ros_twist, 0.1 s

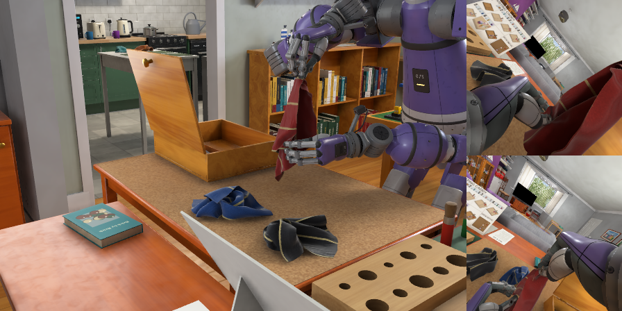R 496 -15 1092, 34 1 -94, 94 0 34, 0, tips 14 42 123, 20 52 126, 4 55 124, -12 48 121. L 530 -12 918, 58 -81 -9, -81 -58 0, 4, tips 15 -36 124, 21 -54 126, 4 -56 125, -12 -58 121. Base. Camera 1264 825 1239, -53 -79 -30, -83 56 -1

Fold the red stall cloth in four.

right_twist: {linear: {x: 0.000, y: 0.000, z: 0.000}, angular: {x: 0.00, y: 0.00, z: 0.00}}
right_gripper: {position: 0.000}
right_thumb: {thumb_x: 0.000, thumb_y: 0.000, thumb_z: 0.000}
right_index: {index_x: 0.000, index_y: 0.000, index_z: 0.000}
right_middle: {middle_x: 0.000, middle_y: 0.000, middle_z: 0.000}
right_ring: {ring_x: 0.000, ring_y: 0.000, ring_z: 0.000}
left_twist: {linear: {x: 0.000, y: 0.000, z: 0.000}, angular: {x: 0.00, y: 0.00, z: 0.00}}
left_gripper: {position: 0.000}
left_thumb: {thumb_x: 0.000, thumb_y: -0.012, thumb_z: 0.000}
left_index: {index_x: 0.000, index_y: 0.019, index_z: -0.006}
left_middle: {middle_x: 0.000, middle_y: 0.012, middle_z: 0.000}
left_ring: {ring_x: 0.000, ring_y: 0.012, ring_z: 0.000}
cmd_vel: {linear: {x: 0.000, y: 0.000}, angular: {z: 0.00}}
